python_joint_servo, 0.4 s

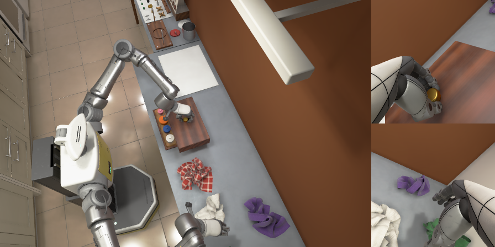R joints 46 93 -25 101 -102 78 -141, 577 -458 1116, 0 0 -100, 97 -26 0, 104, tips 9 -10 133, 25 112 135, 7 113 135, -11 113 131. L joints 110 67 -104 112 -106 51 -112, 597 157 1034, 1 0 -100, -99 16 -1, 20, tips 16 -32 133, 26 -67 135, 7 -68 135, -11 -46 60. Torso joints 692. Base. Camera 477 -547 2366, 8 45 -89, 97 -23 -3
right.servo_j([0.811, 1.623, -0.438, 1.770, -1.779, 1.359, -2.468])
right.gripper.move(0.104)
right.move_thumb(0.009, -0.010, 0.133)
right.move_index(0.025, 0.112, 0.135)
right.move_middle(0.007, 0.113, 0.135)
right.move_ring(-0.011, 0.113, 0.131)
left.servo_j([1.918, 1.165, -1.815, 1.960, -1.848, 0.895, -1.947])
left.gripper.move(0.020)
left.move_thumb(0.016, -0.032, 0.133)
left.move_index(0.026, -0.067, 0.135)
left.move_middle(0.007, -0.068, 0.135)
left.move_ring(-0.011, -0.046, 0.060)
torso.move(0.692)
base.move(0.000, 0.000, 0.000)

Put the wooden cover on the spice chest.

right.servo_j([0.812, 1.622, -0.439, 1.768, -1.780, 1.360, -2.469])
left.servo_j([1.936, 1.408, -1.862, 2.169, -1.877, 0.890, -1.990])
left.gripper.move(0.005)
left.move_thumb(0.016, -0.058, 0.125)
left.move_index(0.024, -0.055, 0.130)
left.move_middle(0.006, -0.055, 0.129)
torso.move(0.691)
